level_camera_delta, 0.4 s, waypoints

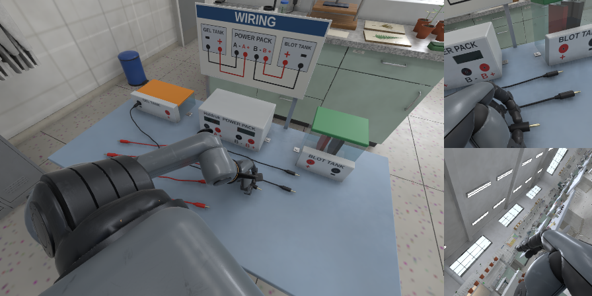R 375 -2 191, 8 -12 99, 99 -12 -10, 96, tips 17 -13 122, 29 106 123, 6 107 125, -18 107 121. L 96 545 316, 33 92 -20, -26 -11 -96, 1, tips 17 -32 107, 25 -55 108, 6 -44 70, -13 -40 61. Base. Head 49 49. Camera 567, 0 75 66, 100 0 0

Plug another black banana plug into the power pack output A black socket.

R500501500 L473455569474456505499t502494498i500506497m500500494r500499496 B500500500 E499500
